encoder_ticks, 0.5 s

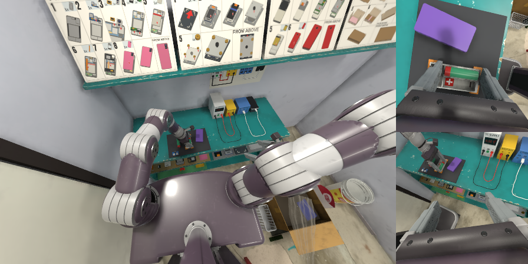R joints 77 5 35 132 63 46 9, 239 -322 326, 58 36 -73, 55 -84 3, 94. L joints -15 71 26 64 66 25 47, 475 -11 39, 2 -40 -92, -100 -8 1, 79. Torso joints 871. Base. Camera 10 -11 932, 51 -7 -85, -13 -99 0
2927,2102,2445,3546,2767,2575,2147,94,1877,2860,2348,2773,2800,2329,2582,79,871,0,0,2048

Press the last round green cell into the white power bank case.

2928,2102,2446,3546,2767,2575,2147,94,1880,2830,2353,2797,2797,2329,2584,79,871,0,0,2048
